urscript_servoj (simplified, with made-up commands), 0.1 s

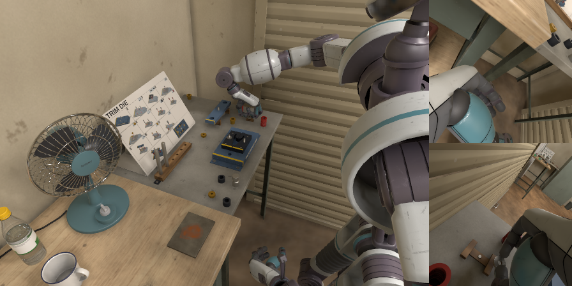R joints 50 71 -59 86 85 -110 -166, 447 -611 885, -2 0 -100, -100 1 2, 6, tips 24 38 133, 27 75 135, 9 54 86. L joints -16 49 -39 125 36 -23 77, 221 25 778, -20 -90 -39, -87 -2 49, 40, tips 21 -27 153, 30 -88 155, 6 -88 154. Torso joints 558. Base. Camera 211 596 1695, 26 -74 -62, -95 -31 -4
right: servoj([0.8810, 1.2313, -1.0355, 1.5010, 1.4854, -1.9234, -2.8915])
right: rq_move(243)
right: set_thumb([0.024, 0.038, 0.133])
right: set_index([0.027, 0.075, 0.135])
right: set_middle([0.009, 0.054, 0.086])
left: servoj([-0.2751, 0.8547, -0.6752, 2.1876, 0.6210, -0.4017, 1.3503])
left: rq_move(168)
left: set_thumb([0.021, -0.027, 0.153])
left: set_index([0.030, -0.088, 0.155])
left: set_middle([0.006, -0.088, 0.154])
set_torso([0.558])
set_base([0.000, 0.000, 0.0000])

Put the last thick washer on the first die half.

right: servoj([0.8748, 1.2403, -1.0012, 1.5850, 1.5783, -1.9365, -2.7179])
right: rq_move(255)
right: set_thumb([0.025, 0.043, 0.131])
right: set_index([0.028, 0.069, 0.133])
right: set_middle([0.009, 0.054, 0.082])
set_base([0.000, 0.000, 0.0002])
